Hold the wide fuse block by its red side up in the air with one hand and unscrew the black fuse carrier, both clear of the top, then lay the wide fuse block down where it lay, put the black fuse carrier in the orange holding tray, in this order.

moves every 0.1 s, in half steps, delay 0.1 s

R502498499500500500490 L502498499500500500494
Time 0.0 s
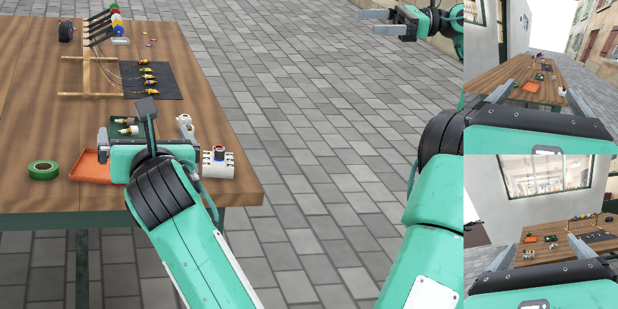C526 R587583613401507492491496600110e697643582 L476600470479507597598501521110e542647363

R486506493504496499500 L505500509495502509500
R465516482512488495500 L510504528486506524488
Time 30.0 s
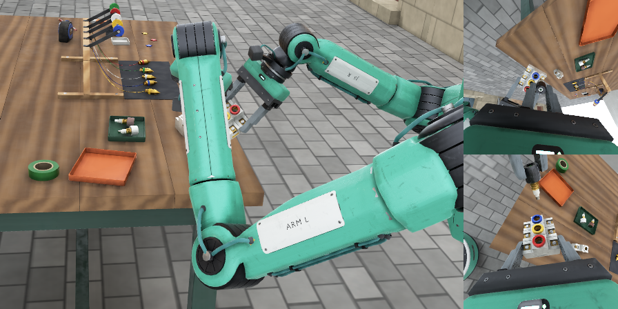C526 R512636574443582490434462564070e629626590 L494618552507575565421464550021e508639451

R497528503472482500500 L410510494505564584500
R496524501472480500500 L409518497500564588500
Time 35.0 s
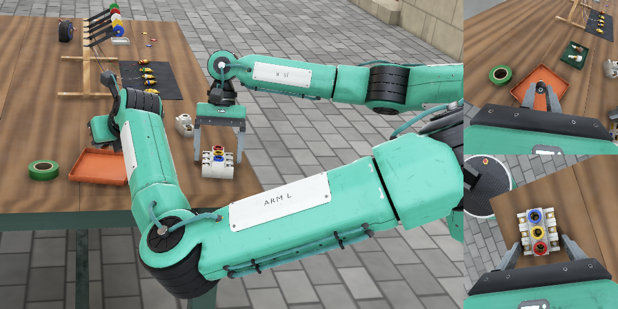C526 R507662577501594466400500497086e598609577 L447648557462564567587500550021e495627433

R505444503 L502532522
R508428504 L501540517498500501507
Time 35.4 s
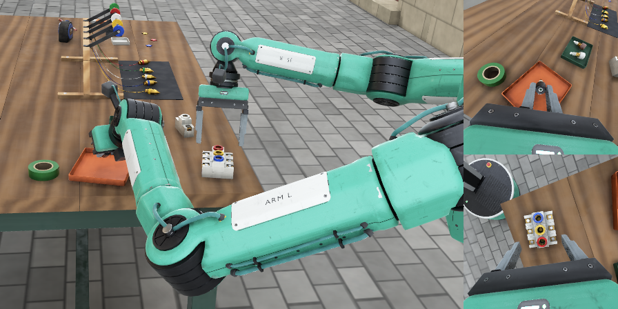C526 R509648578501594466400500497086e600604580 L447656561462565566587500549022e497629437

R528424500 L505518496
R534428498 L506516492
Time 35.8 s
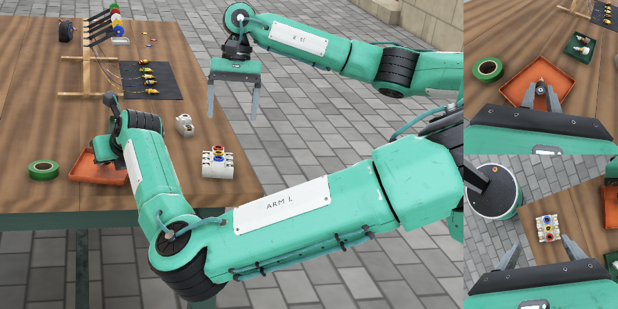C526 R514635578501594466400500497086e604602585 L447660560462564566587500550022e497631436

R517478499 L503506497
R507494499 L502502499
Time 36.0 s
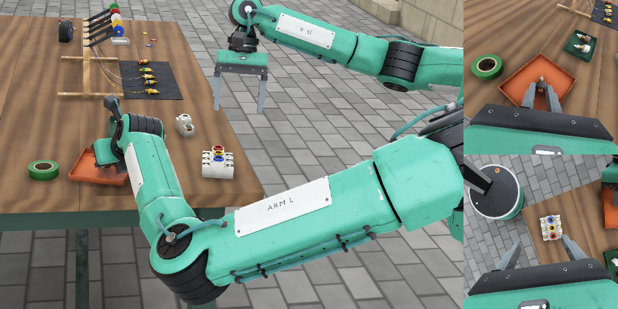C526 R517631578501594466400500497086e607598588 L448661560462564566587500549022e498631435

hold
hold
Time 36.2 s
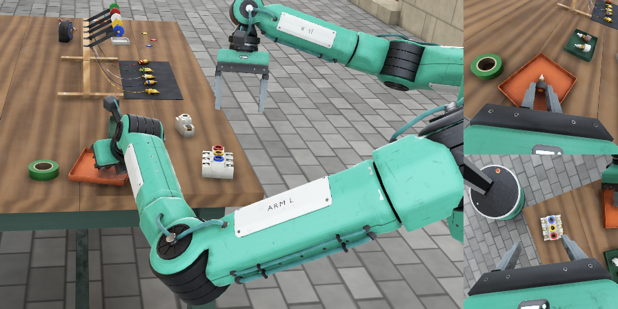C526 R517631578501594466400500497086e607598588 L448661560462564566587500549022e498631435

L504496499500500500523
hold
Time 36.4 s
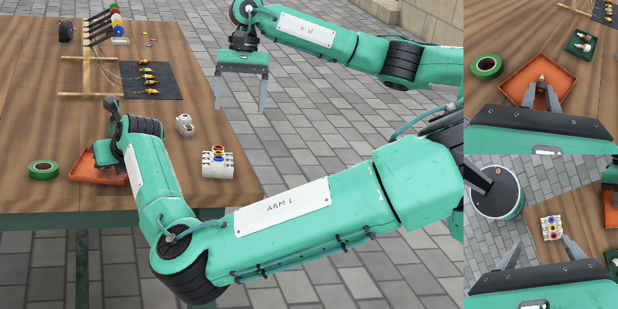C526 R517631578501594466400500497086e607598588 L448661560462564566587500549022e498631435

hold
hold
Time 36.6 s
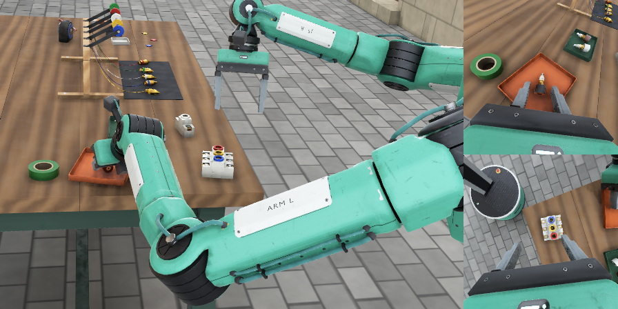C526 R517631578501594466400500497086e607598588 L448661560462564566587500549045e498632435

L502496499
L503484495
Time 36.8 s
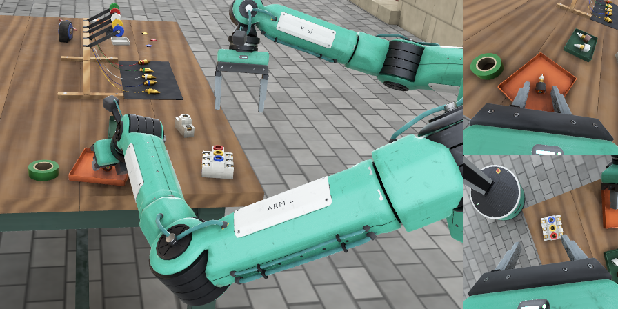C526 R517631578501594466400500497086e607598588 L448661560462564566587500549045e498632435

L508466488
L513444479
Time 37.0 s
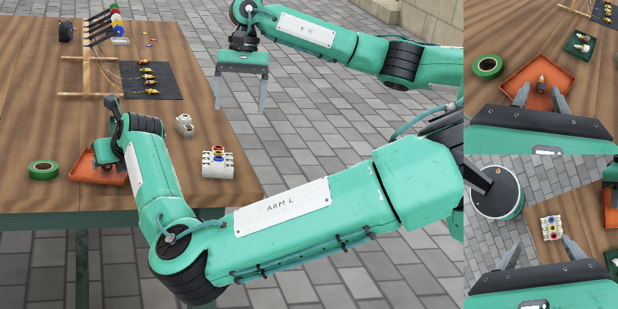C526 R516631578501594466400500497086e607598588 L448658558462564566587500550045e497631434

L518426475
L520416471
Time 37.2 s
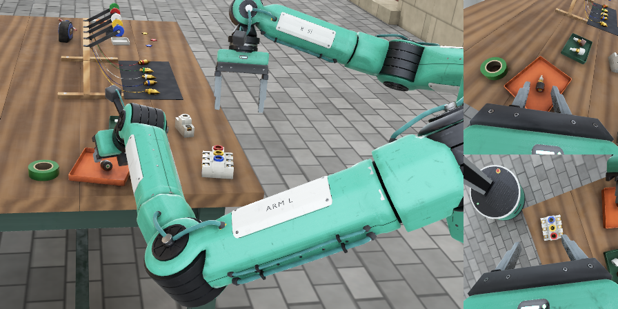C526 R517631578501594466400500497086e607598588 L450650556462564566587500550045e496629431

L520416471
L517428473
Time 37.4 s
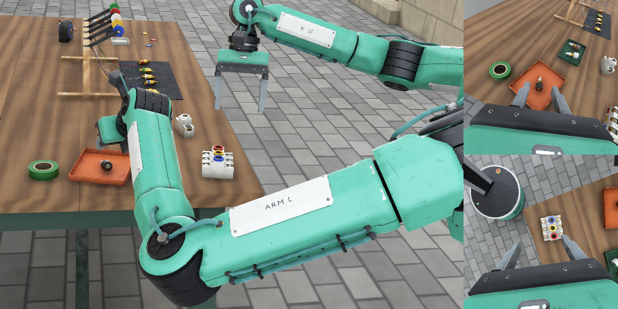C526 R517631578501594466400500497086e607598588 L452641552462564566587500550045e494626428

L515446480
L510466490
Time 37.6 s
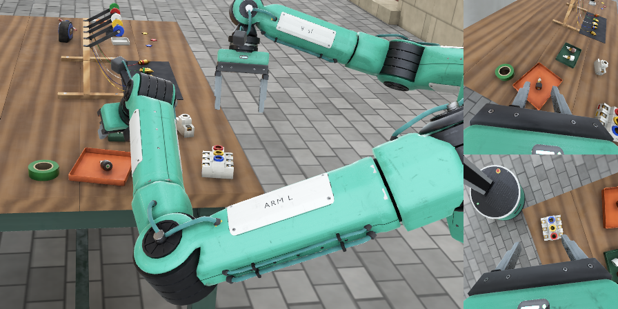C526 R517631578501594466400500497086e607598588 L453637550462564566587500550045e493625427

hold
hold
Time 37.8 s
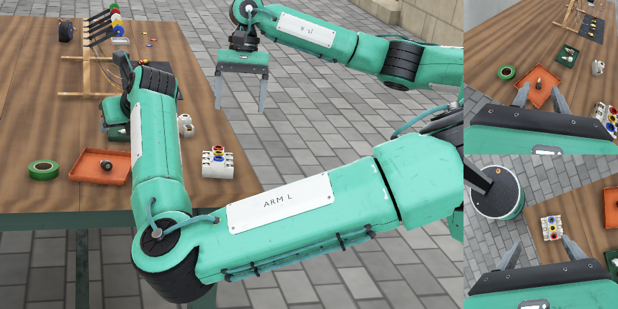C526 R517631578501594466400500497086e607598588 L454634550462564566587500549045e492623426

hold
hold
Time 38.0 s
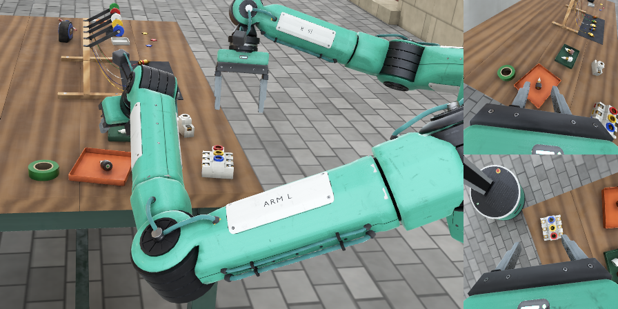C526 R516631578501594466400500497086e607598588 L453634550462565566587500549045e492623426

hold
L502498499
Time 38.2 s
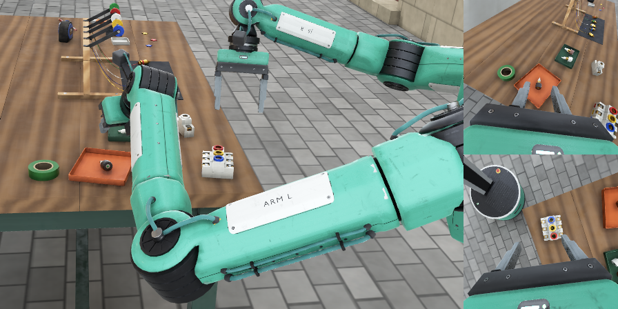C526 R516631578501594466400500497086e607598588 L454634550462564566587500549045e492623426

hold
hold
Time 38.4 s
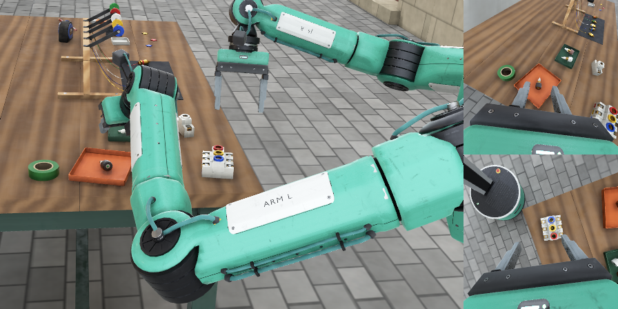C526 R516631578501594466400500497086e607598588 L453634550462565566587500549045e492623426

hold
hold
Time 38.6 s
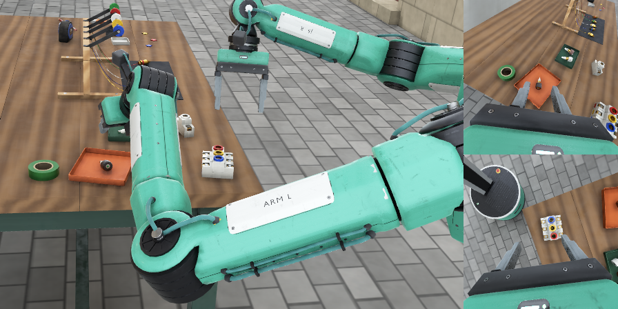C526 R516631578501594466400500497086e607598588 L453634550462565566587500549045e492623426

done
